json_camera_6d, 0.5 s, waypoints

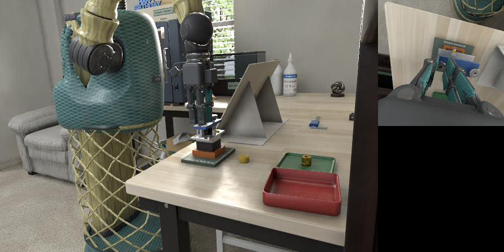R 33 -27 797, 6 97 23, 57 -22 79, 20. Camera 1054, -6 -97 -23
{"arm": {"position": [0.033, -0.027, 0.797], "rotation": [-0.818, -0.085, 0.569, 0.573, -0.217, 0.790], "gripper": 0.020}}

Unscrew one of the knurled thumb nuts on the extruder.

{"arm": {"position": [0.034, -0.026, 0.797], "rotation": [-0.911, 0.148, -0.385, -0.408, -0.181, 0.895], "gripper": 0.012}}
